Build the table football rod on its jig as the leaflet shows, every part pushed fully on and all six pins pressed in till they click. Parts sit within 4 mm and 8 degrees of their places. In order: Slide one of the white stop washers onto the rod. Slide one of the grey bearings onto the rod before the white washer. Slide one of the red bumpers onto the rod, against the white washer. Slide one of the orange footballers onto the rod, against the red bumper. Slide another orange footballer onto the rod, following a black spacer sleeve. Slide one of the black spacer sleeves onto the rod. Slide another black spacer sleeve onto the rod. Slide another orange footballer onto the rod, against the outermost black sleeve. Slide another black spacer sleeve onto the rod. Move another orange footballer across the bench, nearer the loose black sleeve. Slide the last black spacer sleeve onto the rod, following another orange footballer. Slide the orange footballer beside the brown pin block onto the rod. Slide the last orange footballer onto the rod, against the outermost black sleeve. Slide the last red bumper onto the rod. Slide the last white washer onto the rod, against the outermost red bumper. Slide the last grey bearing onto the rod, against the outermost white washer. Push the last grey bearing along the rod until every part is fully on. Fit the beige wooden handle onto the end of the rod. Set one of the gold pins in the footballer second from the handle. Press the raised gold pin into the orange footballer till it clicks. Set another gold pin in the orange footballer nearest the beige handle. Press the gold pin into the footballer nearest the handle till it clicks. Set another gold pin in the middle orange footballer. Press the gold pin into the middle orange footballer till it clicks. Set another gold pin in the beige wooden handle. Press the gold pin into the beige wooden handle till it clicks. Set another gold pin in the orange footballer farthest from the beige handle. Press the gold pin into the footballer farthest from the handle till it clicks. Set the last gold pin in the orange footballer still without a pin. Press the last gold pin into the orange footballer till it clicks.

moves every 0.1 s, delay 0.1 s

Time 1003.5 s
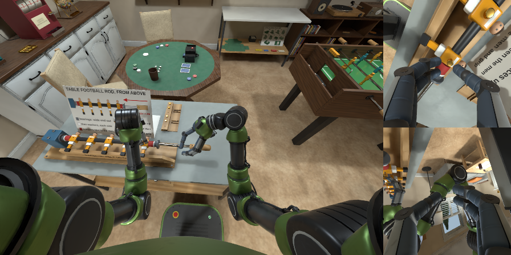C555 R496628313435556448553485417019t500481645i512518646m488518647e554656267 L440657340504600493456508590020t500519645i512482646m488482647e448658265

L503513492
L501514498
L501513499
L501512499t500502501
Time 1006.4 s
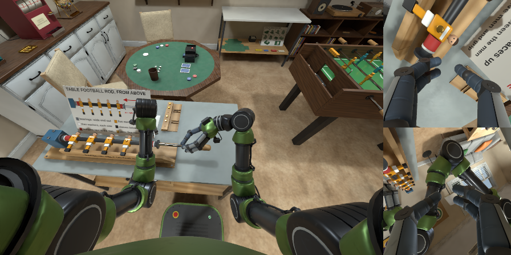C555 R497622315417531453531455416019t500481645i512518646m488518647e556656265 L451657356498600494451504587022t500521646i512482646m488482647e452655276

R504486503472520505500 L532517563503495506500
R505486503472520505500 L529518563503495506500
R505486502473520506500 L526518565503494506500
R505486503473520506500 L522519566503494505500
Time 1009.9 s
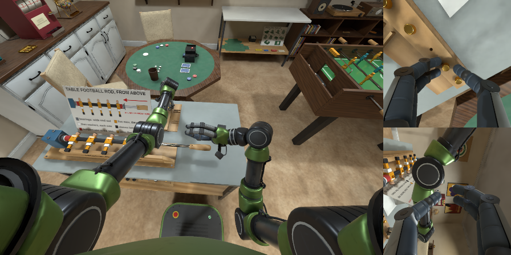C555 R501608320401491512506402480019t500481645i512518646m488518647e559659251 L461683422500600500434500575021t500520645i512482646m488482647e460620324

L500500499
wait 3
Lt500498500i500502500m500503500
Lt500495500i500504500m500505500
Li500504500m500505500
Lt500495500i500504500m500505500
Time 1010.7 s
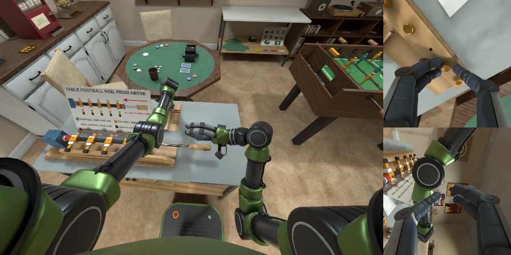C555 R501608320401491512506402480019t500481645i512518646m488518647e559659251 L461683423500600500434500575017t500518645i512483646m488484647e460620324

Lt500495500i500504500m500505500
Lt500495500i500504500m500505500
Lt500495500i500505500m500505500
Lt500500501i500505500m500503500
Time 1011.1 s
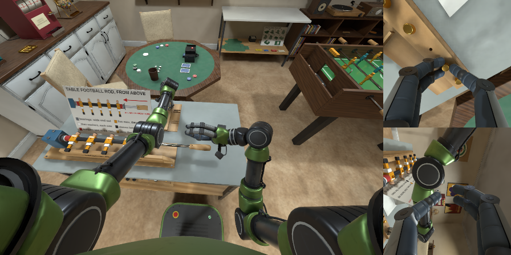C555 R501608320401491512506402480019t500481645i512518646m488518647e559659251 L461683423500600500434500575006t500512645i512488646m488489647e460620324

Lt500498499i500501499m500502499
Lt500494497i500503498m500505498
Lt500491495i500505497m500507496
Lt500490496i500507498m500507497
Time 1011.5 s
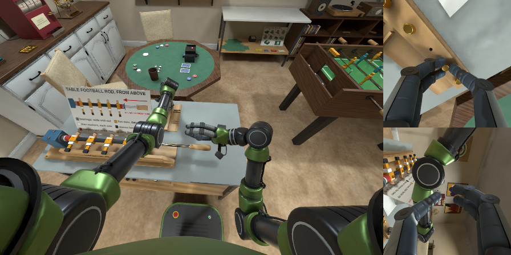C555 R501608320401491512506402480019t500481645i512518646m488518647e559659251 L461683423500600500434500575004t500511645i512489646m488491647e460620324

Li500507497
R499501501497502500500 L500498499t500492497
R498502504494505501500 L500497499
R496505509488509502500 L500494499
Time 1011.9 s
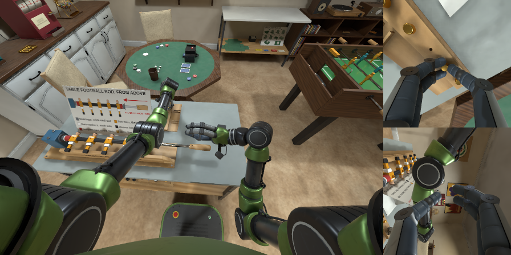C555 R501608320401491513506402481019t500481645i512518646m488518647e559659251 L461683423500600500434500575001t500509645i512489646m488492646e460620324

R495507513483513504500 L500491498
R493511518477518505500 L500488498
R492513523472522507500 L499486498
R491515526469524507500 L497476501502501500500
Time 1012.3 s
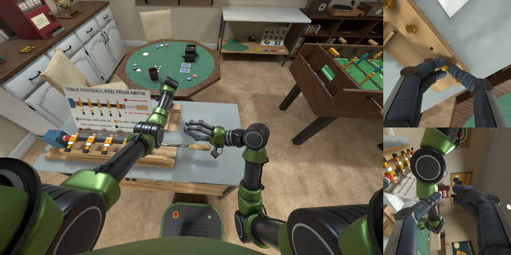C555 R500610325404491527508400498019t500481645i512518646m488518647e559659249 L461681422500600500434500575001t500509645i512489646m488492646e460620323

R490516528467525507500 L493463504505501499500
R490516529467525507500 L488446506508500499500
R489516529466525507500 L483434507510499500500
R489516530466524507500 L478426505512498500500
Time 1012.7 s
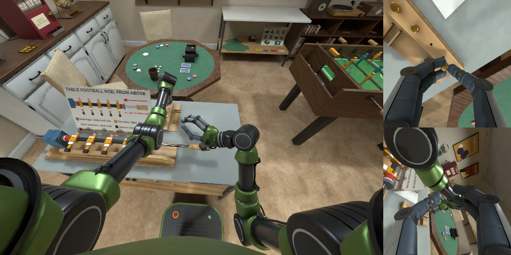C555 R496616335416500555520407530019t500481645i512518646m488518647e558659248 L459670424501600505435497576001t500509645i512489646m488492646e459622322

R489517530466524507500 L474424502514497500500
R488518529467525508500 L468425495516495499500
R487518528467526507500 L462429488517494498500
R486519527468527507500 L455435481516492498500
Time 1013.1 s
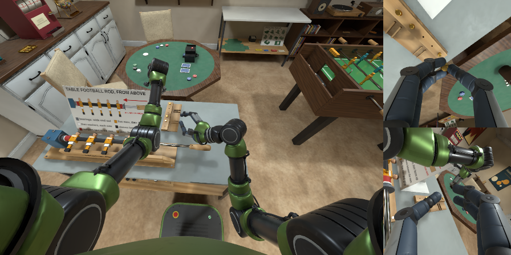C555 R493622346434519573540427555019t500481645i512518646m488518647e555658256 L451645425501598520432486572001t500509645i512489646m488492646e455624321

R485520526468527507500 L450441475515491498500
R485521524469528507500 L446450468511490498500
R485522523469528507500 L443457462507490499500
R485522523469528506500 L444468458503490499500
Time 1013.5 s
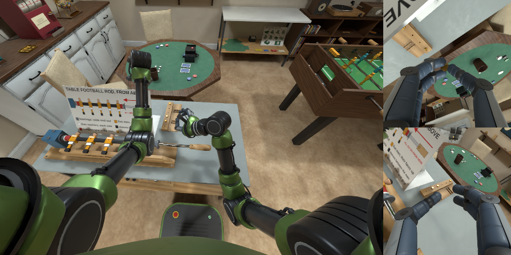C555 R488630356456544578563453562019t500481645i512518646m488518647e549656265 L435624418500593538425475561001t500509645i512489646m488492646e449629317

R485522523469528506500 L448476456501491500500
R486523523469528506500 L453487454499492500500
R486524523470529506500 L458495452497492500500
R487525523470529507500 L462506452495493500500
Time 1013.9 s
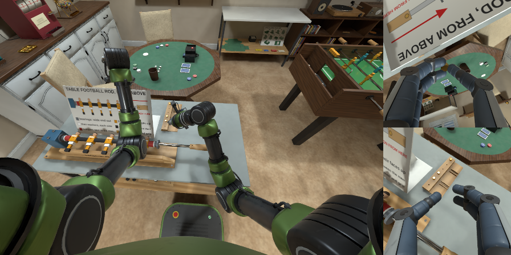C555 R484638364477569568584479549019t500481645i512518646m488518647e542651275 L417615404497591541419474552001t500509645i512489646m488492646e441632313

R487526523471529507500 L465516453493493499500
R488528523471529508500 L466528452490493497500
R487530525472530508500 L468538449487492496500
R485534526474532508500 L470545446485493495500
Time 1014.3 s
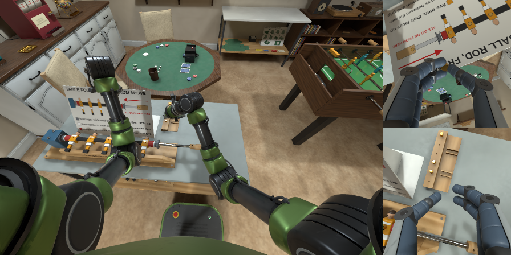C555 R479648372491589546598499522019t500481645i512518646m488518647e536645286 L404620388495594535414478547001t500509645i512489646m488492646e435637307

R482537528476533508500 L473549444485493494500t500493497i500508497
R478540530478534507500 L475550442485493494500
R473542532480535505500 L477550441485493494500
R468540531484532502500 L480548443485493494500
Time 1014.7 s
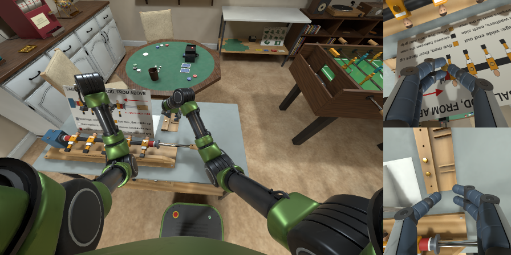C555 R473661381495598519598508482019t500481645i512518646m488518647e531637295 L394636369499598518410492542001t500509645i512490646m488492646e432644295

R466535528487527499500 L482546447486493494500
R470526520492520498500 L486538455488494495500
R477517513495513498500 L490529464491496496500
R487509506498507499500 L494517477494498498500
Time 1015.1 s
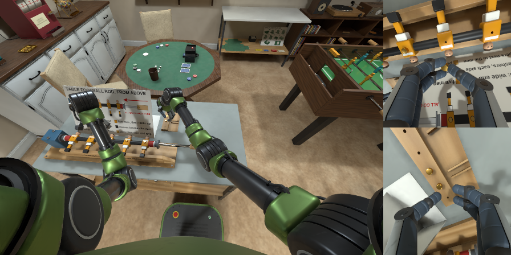C555 R462673390499600501586502450019t500481645i512518646m488518647e522623306 L388652351506600503406505535001t500509645i512490646m488492646e432650284

L498508488497499499500
R500500500501501500500
hold
R501499499
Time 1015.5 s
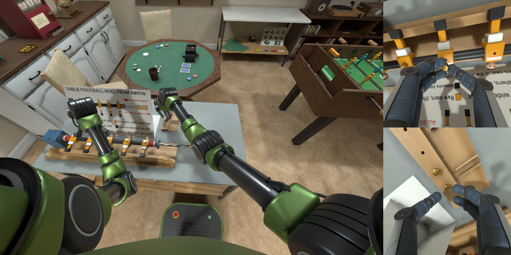C555 R459676392500600499583499444019t500481645i512518646m488518647e519617309 L387657345508600497406508533001t500509645i512490646m488492646e432652280

hold
hold
L501500499
L502502499
L502504499
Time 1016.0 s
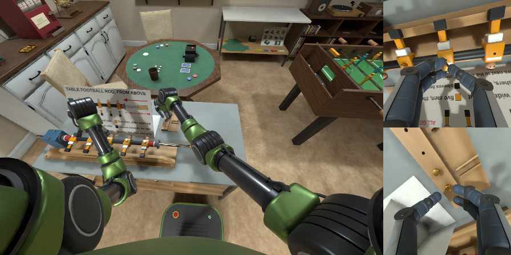C555 R459676392500600500583500444019t500481645i512518646m488518647e519617308 L387657345508600497406508532001t500509645i512490646m488492646e432652280

L501506499
L501506499
L501506499
L501506499
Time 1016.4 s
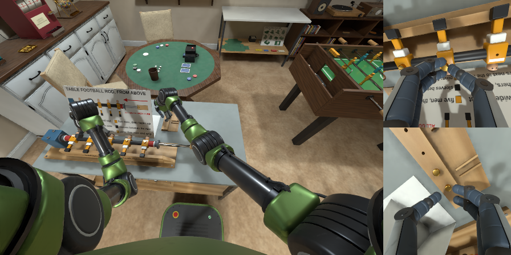C555 R459676392500600500583500444019t500481645i512518646m488518647e519617308 L387659345508600497406508532001t500509645i512490646m488492646e433652279

L501506499
L501506499
L501506499i500509496m500505498
L501506499
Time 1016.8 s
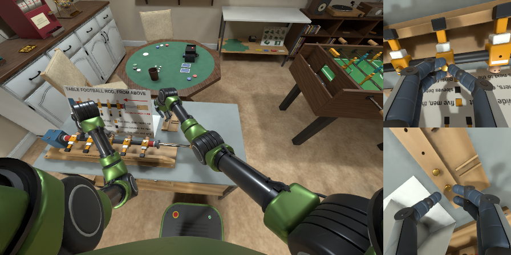C555 R459676392500600500583500444019t500481645i512518646m488518647e519617308 L387661345508600497406508532001t500509645i512490646m488493646e433653278

L501505499
L501499499
hold
hold
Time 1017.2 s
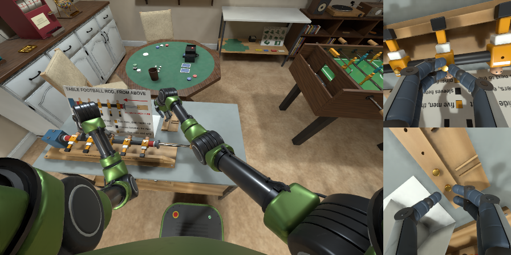C555 R459676392500600500583500444019t500481645i512518646m488518647e519617308 L387662345508600497406508533001t500509645i512490646m488493646e433653278

hold
hold
hold
R502506500 Lt500494498i500507497m500503499
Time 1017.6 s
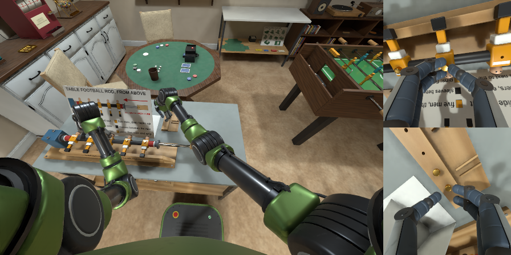C555 R459676392500600500583500444019t500481645i512518646m488518647e519617308 L387662345508600497406508533001t500509645i512490646m488493646e434653277

R502513501 L500498499t500498499i500503499m500501499
R502516501 Lt500501500i500499500m500499500
R502514500 L500497499t500502500i500498500m500498500
R501510499 L501491499t500503500i500497500m500497500
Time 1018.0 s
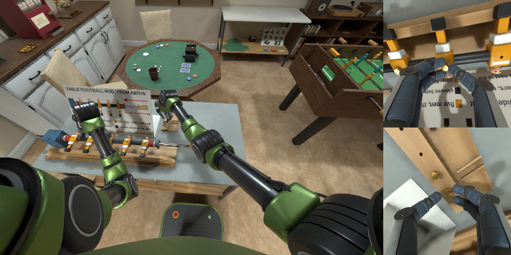C555 R459680393500600500583500444019t500481645i512518646m488518647e519616309 L387662345508600497406508533003t500511645i512489646m488492646e433653278

R501507498 L501485499t500504500i500496500m500496500
L503484498t500506500i500493500m500492500
R501501499 L506487497t500505500i500496500
L514493494t500504500
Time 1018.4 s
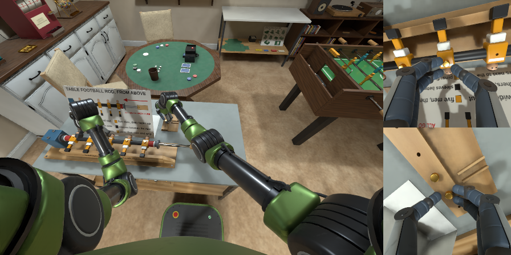C555 R459683393500600500583500444019t500481645i512518646m488518647e518615309 L387658345508600498406508532014t500516645i512483646m488486646e433652279

L519498493
L517505493
L510511496
L504513498
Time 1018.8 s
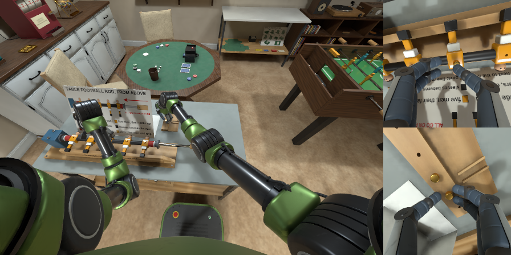C555 R459683393500600500583500444019t500481645i512518646m488518647e518615310 L392658343508600497406508533019t500519645i512482646m488483646e435653278

L501512499
L501512499t500501501
L501512499t500503502
Lt500504502
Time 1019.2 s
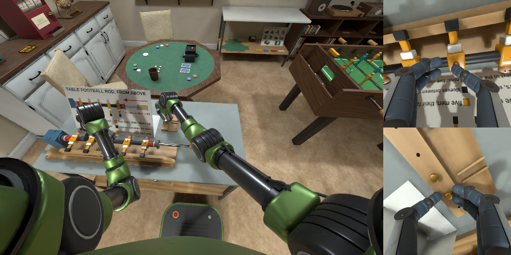C555 R459683393500600500583500444019t500481645i512518646m488518647e518615310 L392661344507600498406507533016t500516644i512482646m488482646e436654276

L501508499t500505502
Lt500506503
Lt500507503
hold
Lt500509504
hold
Lt500510504
Lt500510504
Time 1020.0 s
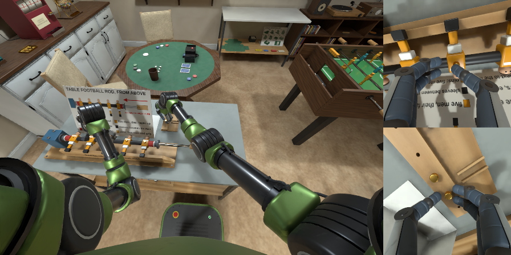C555 R459683393500600500583500444019t500481645i512518646m488518647e518615310 L392662344507600498406507532017t500516644i512482646m488482646e436654276

Lt500511504
hold
Lt500512504
hold
Lt500513504
hold
Rt500504501i500496501m500494500 Lt500514504
hold
Rt500504500i500495500m500494500 Lt500514504
Rt500506500i500494500m500494500 Lt500515504
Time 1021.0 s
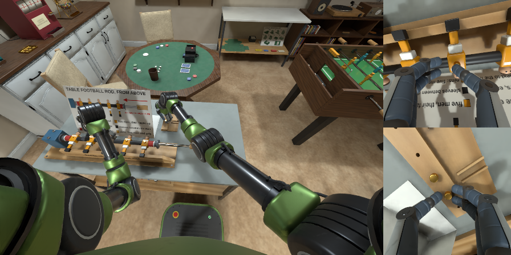C555 R459683393500600500583500444014t500484646i512516647m488514647e518615310 L392661344507600498406507532018t500517645i512482646m488482646e436654276

Rt500506500i500494500m500494500
Rt500505500i500494500m500494500
Rt500500499i500493499m500499499 Lt500516504
Rt500505498i500497498m500496498
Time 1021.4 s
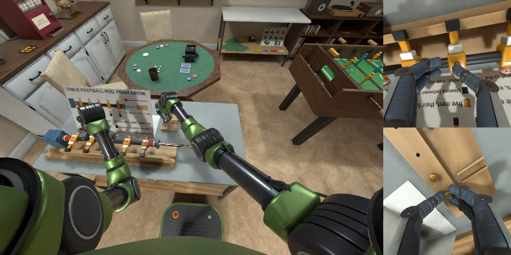C555 R459683393500600500583500444004t500488646i512510648m488509648e517615311 L392661344507600498406507532018t500517645i512482646m488482646e435654276

Rt500509496i500495497m500493497 Lt500516504
hold
R500499500 L499504499t500517504
R500498500m500495498 L499496499
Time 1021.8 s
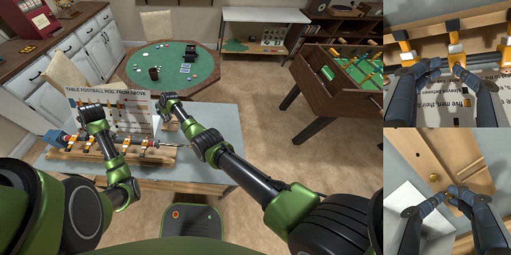C555 R459683393500600500583500444002t500489645i512509647m488508647e517615311 L392661344507600498406507532018t500518645i512482646m488482646e435654276

R500496500 L502485503500500499500t500517504
R501493499 L507472511502500499500
R501490498 L517459523505501500500t500495499
R502488498 L528452535507501501500t500487497
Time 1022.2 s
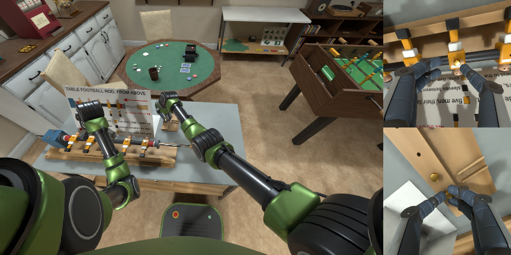C555 R459682393500600500583500444002t500490645i512509647m488508647e519615309 L393658345508600498406508532034t500533649i512482646m488482646e435653278

R502487498 L535450545508502501500t500487496
R503485498 L539452551509502501500
R510480493498501500500 L540454554509502501500t500497499
R523471482495502501500 L542455554509501501500
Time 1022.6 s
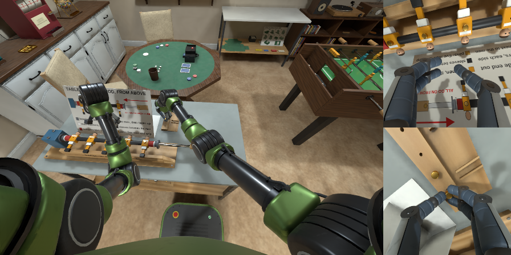C555 R459678393500600500583500444002t500490645i512509647m488508647e519617309 L403642359506600507406504535021t500520645i512482646m488482646e435647292

R536466469494501501500 L543456554509501501500
R543466456496497501500i500493497m500494497 L545457554509501501500
R544471447499493500500t500508497m500493497 L546460554509502500500
R543476441501490500500t500509496i500492497 L548463554509502500500
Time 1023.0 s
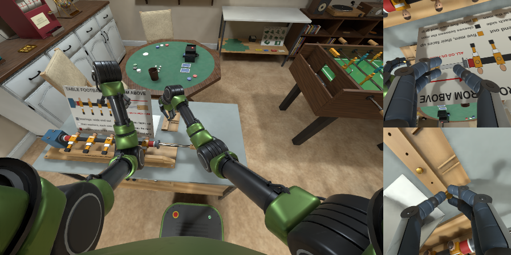C555 R469668385499600496583498444002t500490645i512509647m488508647e526628303 L417627378505599516407499536020t500519645i512482646m488482646e440638307

R541481439502488499500 L550470555508502499500
R541484438501488498500m500493497 L553479555507501498500
R542486438500488497500t500509496 L556494552506501498500
R542488438499490496500 L558513545504500498500
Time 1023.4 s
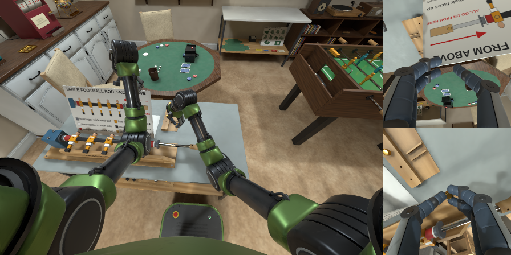C555 R482661365500600498589500454001t500490645i512509647m488507647e535642289 L433616397506597525407496538020t500519645i512482646m488482646e447627319

R541490440499491496500 L558533532502500498500
R538491443499493495500 L556549517500500498500
R533493450498494496500 L549561504497501497500
R526496459498496496500 L540569495492504496500
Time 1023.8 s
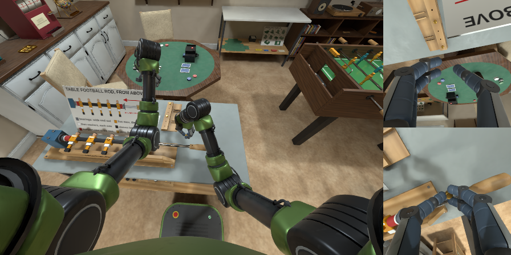C555 R496657346504600499593496464001t500490645i512509647m488507647e542651276 L452624410508596527407497538020t500519645i512482646m488482646e457624321

R518498472 L528574490488504498500
R509499485499499498500 L517577489484502504500
Rt500508497i500493497m500494497 L504576487484498509500
R501500498t500506498i500494498m500495498 L494572486486495510500
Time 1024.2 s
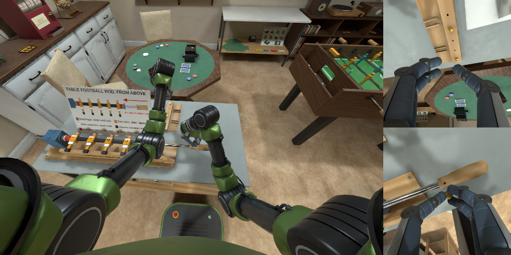C555 R504656335507600498594493467001t500490645i512509647m488507647e545654270 L463649409511598515409504541020t500519645i512482646m488482646e461629316

L489561484490493507500
L487547485494493504500
L490531488497495502500
L494516493
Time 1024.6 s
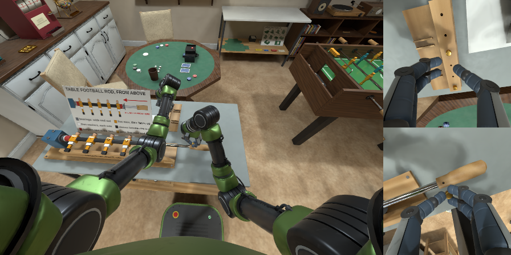C555 R504656334507600498594492467001t500490645i512509647m488508646e545654270 L460671403501600501406500534020t500519645i512482646m488482646e461632313

hold
hold
hold
L501507500
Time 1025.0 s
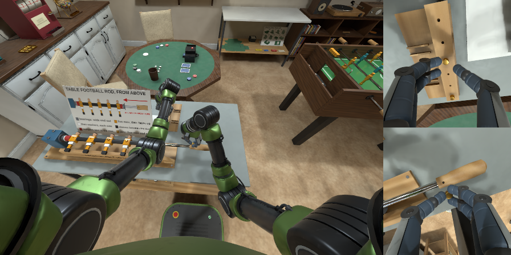C555 R504656335507600498594492467001t500490645i512509647m488508646e545654270 L459675402500600500405500532020t500519645i512482646m488482646e461633312

L501513500
L501518500
L501517500
L500513499
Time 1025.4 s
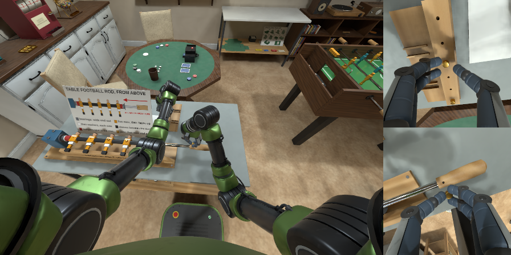C555 R504656335507600498594492467001t500490645i512509647m488508646e545654270 L459679402500600500405500532020t500519645i512482646m488482646e461633312

L500510499
hold
hold
hold
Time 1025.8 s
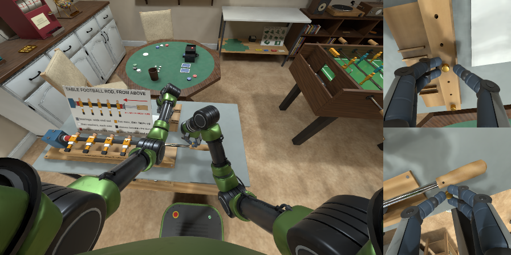C555 R504656335507600498594492467001t500490645i512509647m488508646e545654270 L459683403500600500405500532020t500519645i512482646m488482646e461633312

hold
L500496499
L500492499
L500485499
R501499500 L502479498501501501500
R504497505500498500500 L507469491505509504500
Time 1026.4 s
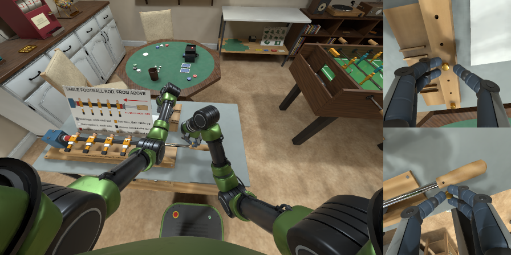C555 R504656335507600498594492467001t500490645i512509647m488508646e545654270 L459681402500600500405500532020t500519645i512482646m488482646e461633312

R508496513499497501500 L513461481509519508500
R514494525499495501500 L513457467512526511500
R519493536498492502500 L509457455512529513500
R524490548499488506500 L499461445511528515500
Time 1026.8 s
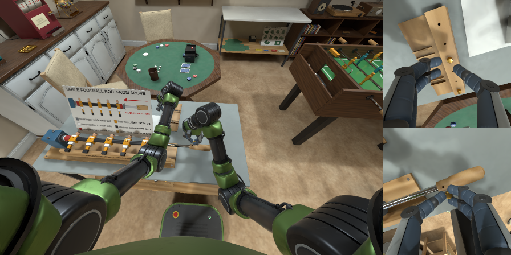C555 R506655338507600497595492470001t500490645i512509647m488508646e546653273 L462670398494599509412491547020t500519645i512482646m488482646e462640304

R522489554500483509500 L489464440509526517500
R500488549507476506500 L479468438508522517500
R473489538514471500500 L471470438507519517500
R449490521519471495500t500508497i500494497m500494498 L466474441506516515500
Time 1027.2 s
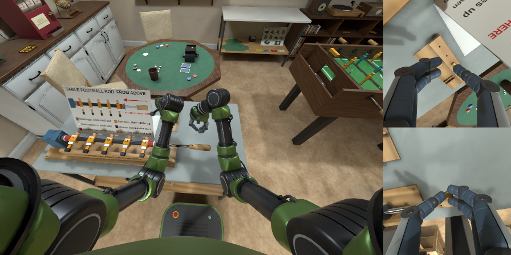C555 R512652356500600498599500488001t500490645i512509647m488508646e547647287 L460657380481595524434470569020t500519645i512482646m488482646e460652282

R441491509520475493500t500509496i500493497 L464476446505514513500
R447493502517481494500t500510496i500492497m500493497 L468481457504511510500
R459495500513487496500t500508497i500493497 L476486468503508508500
R477497499507492498500t500506498i500494498m500495498 L487492481502504505500
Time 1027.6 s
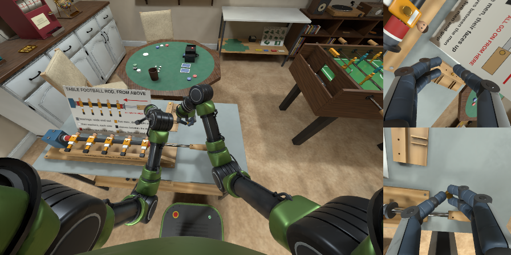C555 R495649362504598519598492518001t500490645i512509647m488508647e538643290 L449649362472590535453456576020t500519645i512482646m488482646e454658263

R490499499 L495496491
R498499499501499500500
hold
hold
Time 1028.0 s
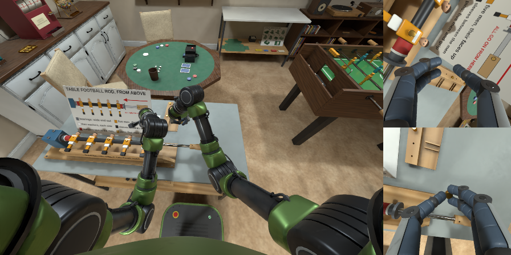C555 R488648362504597526596489524001t500490645i512509647m488508647e535643289 L445647357470588537458453577020t500519645i512482646m488482646e452659257

hold
hold
hold
B499495502
